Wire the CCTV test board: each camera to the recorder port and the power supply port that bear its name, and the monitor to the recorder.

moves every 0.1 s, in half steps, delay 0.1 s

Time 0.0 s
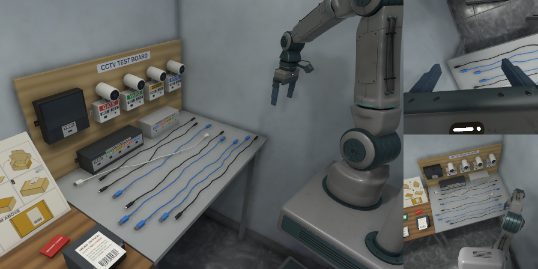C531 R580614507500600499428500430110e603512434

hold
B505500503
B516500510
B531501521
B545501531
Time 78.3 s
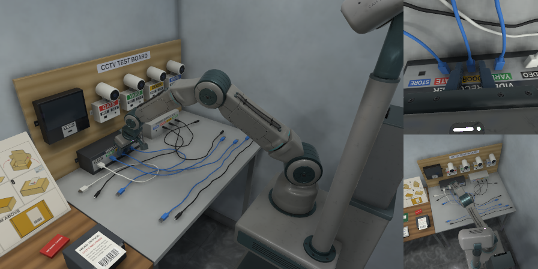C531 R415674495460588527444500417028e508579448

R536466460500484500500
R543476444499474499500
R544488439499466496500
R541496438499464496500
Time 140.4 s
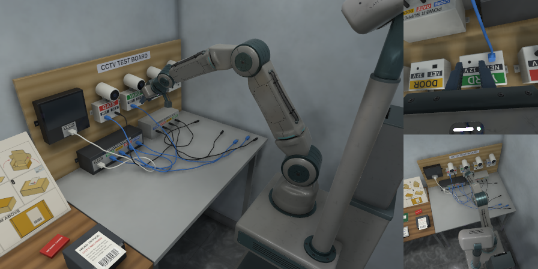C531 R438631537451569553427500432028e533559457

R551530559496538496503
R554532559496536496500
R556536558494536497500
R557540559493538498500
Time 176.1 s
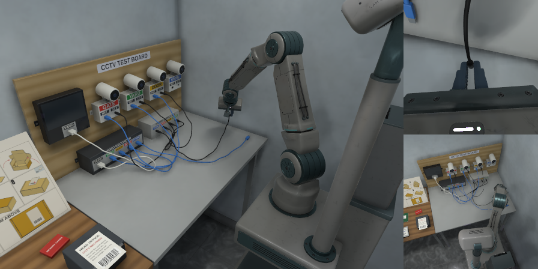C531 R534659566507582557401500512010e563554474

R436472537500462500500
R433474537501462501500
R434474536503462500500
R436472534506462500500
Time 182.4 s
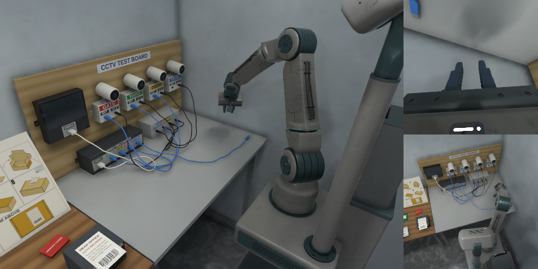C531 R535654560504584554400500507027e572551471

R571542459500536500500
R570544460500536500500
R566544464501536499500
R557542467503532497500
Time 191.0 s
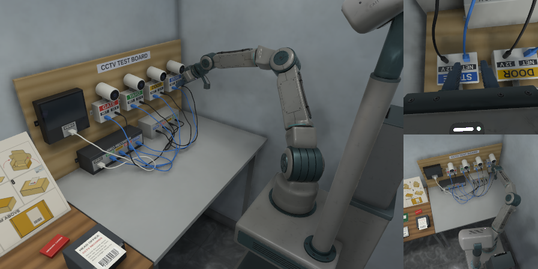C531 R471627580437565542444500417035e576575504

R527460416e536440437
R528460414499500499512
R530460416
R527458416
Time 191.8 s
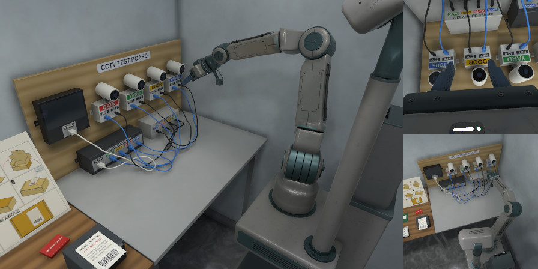C531 R483610545439567542444500417060e589551473

R507492485
R503498494
hold
hold
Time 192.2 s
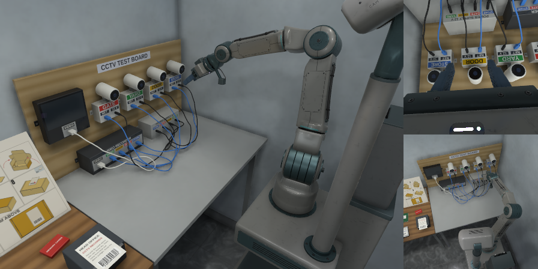C531 R484609542438567541444500417060e591550469

hold
hold
R500498503
hold
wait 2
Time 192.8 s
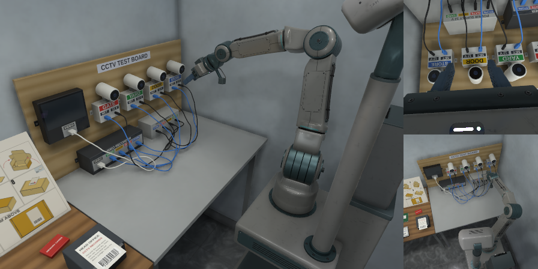C531 R484608542438567541444500417060e591550469

hold
hold
hold
hold
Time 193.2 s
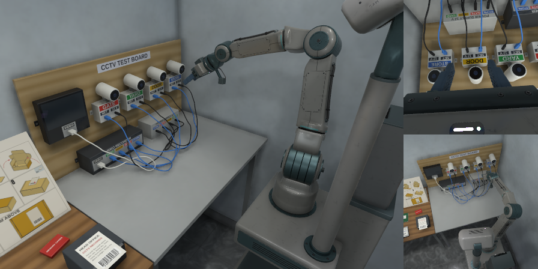C531 R484608542438567541444500417060e591550469

hold
hold
hold
hold
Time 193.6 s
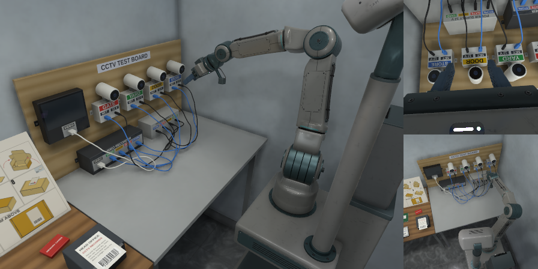C531 R484608542438567541444500417060e591550469

done
